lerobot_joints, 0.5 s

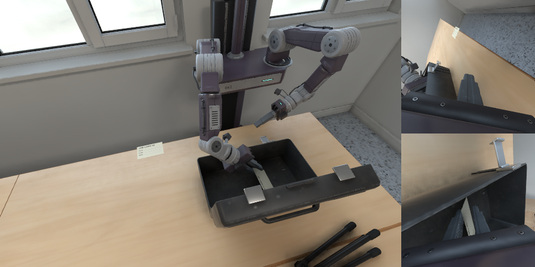R joints 15 69 74 57 58 -52, 541 -122 55, 14 70 -70, 0 71 71, 23. L joints 8 66 133 99 66 -99, 320 -17 72, 13 -90 -42, -24 39 -89, 0. Torso joints 628. Camera 885 -412 736, -65 13 -74, 24 97 -4
{"right_j1.pos": 14.7, "right_j2.pos": 68.8, "right_j3.pos": 73.6, "right_j4.pos": 57.1, "right_j5.pos": 58.0, "right_j6.pos": -52.2, "right_grip.pos": 21, "left_j1.pos": 7.7, "left_j2.pos": 65.6, "left_j3.pos": 132.6, "left_j4.pos": 98.7, "left_j5.pos": 66.4, "left_j6.pos": -99.2, "left_grip.pos": 0, "t1.pos": 628.0}

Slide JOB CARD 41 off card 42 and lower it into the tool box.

{"right_j1.pos": 14.8, "right_j2.pos": 68.7, "right_j3.pos": 73.7, "right_j4.pos": 57.0, "right_j5.pos": 58.1, "right_j6.pos": -52.2, "right_grip.pos": 37, "left_j1.pos": 7.7, "left_j2.pos": 65.6, "left_j3.pos": 132.6, "left_j4.pos": 98.7, "left_j5.pos": 66.4, "left_j6.pos": -99.2, "left_grip.pos": 0, "t1.pos": 628.0}
